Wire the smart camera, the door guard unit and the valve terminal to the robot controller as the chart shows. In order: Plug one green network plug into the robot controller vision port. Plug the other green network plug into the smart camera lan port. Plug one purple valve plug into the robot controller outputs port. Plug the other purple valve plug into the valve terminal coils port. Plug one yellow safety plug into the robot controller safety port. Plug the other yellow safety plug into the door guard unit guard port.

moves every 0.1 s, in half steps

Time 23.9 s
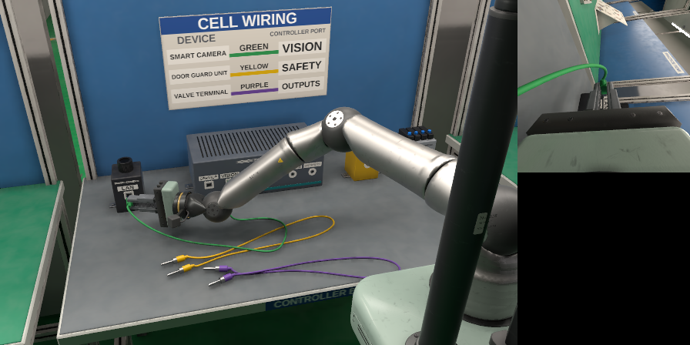C529 R413667514402505521496400504011e544611498

R490528526
R494524521
R496516514
R501508507
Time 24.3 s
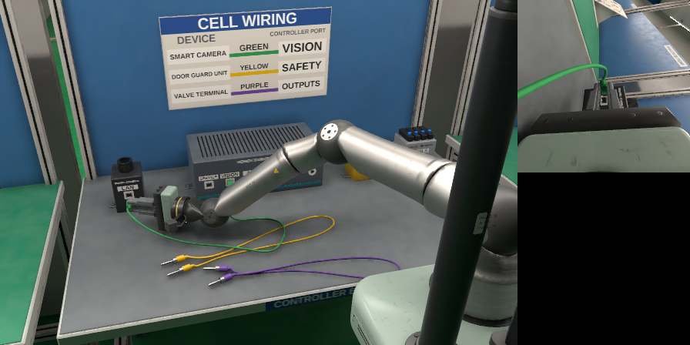C529 R412672519403504523497400505011e542617497

hold
R500500500
hold
hold
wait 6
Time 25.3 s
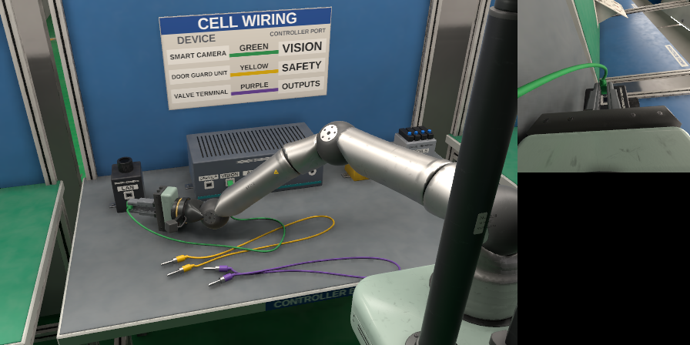C529 R412673519403504523497400505011e542618497

R498500510
R495502519
R492502525498500501500
R490502529
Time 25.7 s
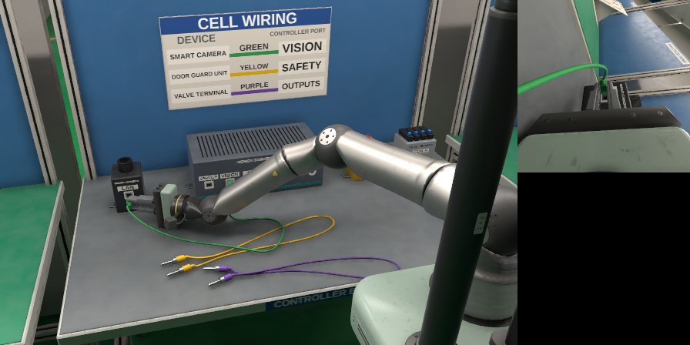C529 R410673523403503523498400505011e542620496

R492502525
R495502519
R497500515
R497500513
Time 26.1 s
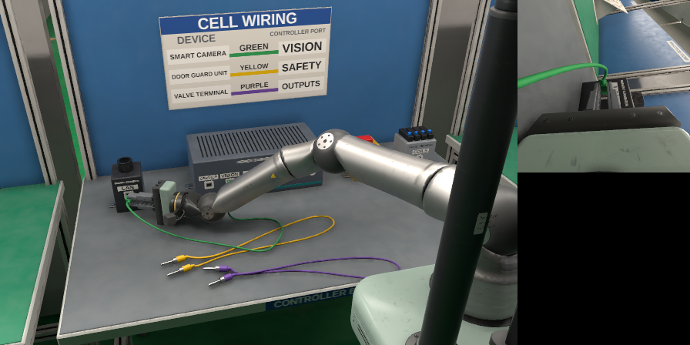C529 R409673527403503523498400505011e540622495

R498500510500502500500
hold
hold
R498500510
